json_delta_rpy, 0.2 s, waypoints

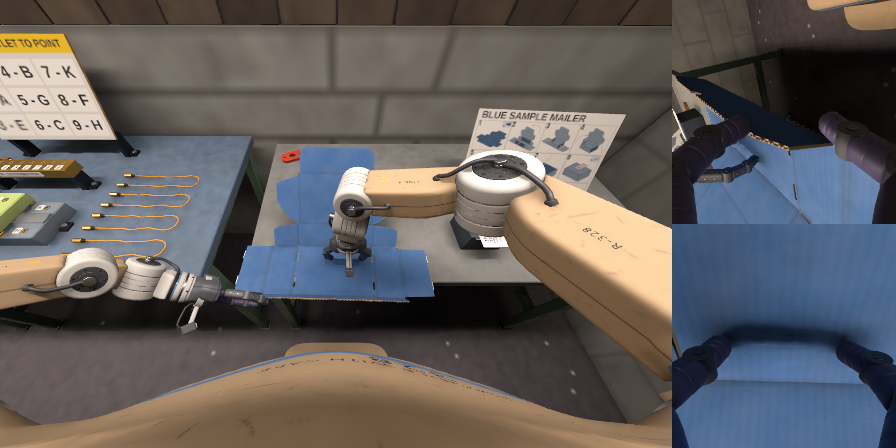R 392 -28 818, 16 0 -99, 3 100 1, 72, tips 0 -44 146, 0 44 146. L 251 194 854, -2 -79 -61, 11 60 -79, 47, tips 0 32 146, 0 -31 146. Base. Head 0 54. Camera 88 3 1412, 58 0 -81, 0 -100 0

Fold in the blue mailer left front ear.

{"right": {"position": {"x": -0.7, "y": -1.7, "z": -8.3}, "rotation": {"roll": -0.4, "pitch": 0.0, "yaw": 0.3}, "grip": 0.64, "thumb": {"thumb_x": 0.0, "thumb_y": -1.0, "thumb_z": 0.4}, "index": {"index_x": 0.0, "index_y": 7.0, "index_z": 1.1}}, "left": {"position": {"x": 20.0, "y": -30.0, "z": 0.0}, "rotation": {"roll": 0.5, "pitch": -1.3, "yaw": -1.2}, "index": {"index_x": 0.0, "index_y": 0.7, "index_z": -0.5}}, "base": {"forward": 0.1, "left": 0.0, "turn_left": 0.0}, "head": {"pan": -0.7, "tilt": -0.3}}
